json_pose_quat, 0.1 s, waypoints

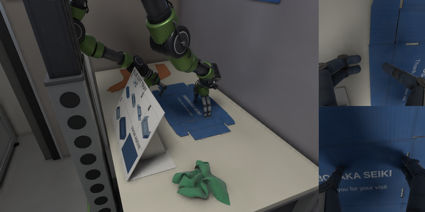R 473 56 17, 1 0 -100, 0 -100 0, 125, tips 0 -71 146, 12 71 146, -12 72 146. L 272 232 25, 14 -2 -99, 98 -11 14, 40, tips 0 29 129, 12 -29 131, -12 -29 131. Base. Camera -3 -782 625, 24 81 -53, 95 -30 -4
{"right": {"position": [0.473, 0.056, 0.017], "rotation": [0.002, -1.000, 0.000, -0.003], "gripper": 0.125, "thumb": [0.000, -0.071, 0.146], "index": [0.012, 0.071, 0.146], "middle": [-0.012, 0.072, 0.146]}, "left": {"position": [0.272, 0.232, 0.025], "rotation": [0.051, 0.743, 0.666, 0.046], "gripper": 0.040, "thumb": [0.000, 0.029, 0.129], "index": [0.012, -0.029, 0.131], "middle": [-0.012, -0.029, 0.131]}, "base": [0.000, 0.000, 0.000]}

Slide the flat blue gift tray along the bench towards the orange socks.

{"right": {"position": [0.465, 0.071, 0.012], "rotation": [-0.001, -1.000, -0.005, -0.001], "gripper": 0.122, "thumb": [0.000, -0.070, 0.146], "index": [0.012, 0.069, 0.148], "middle": [-0.012, 0.068, 0.148]}, "left": {"position": [0.273, 0.232, 0.024], "thumb": [0.000, 0.028, 0.130]}}
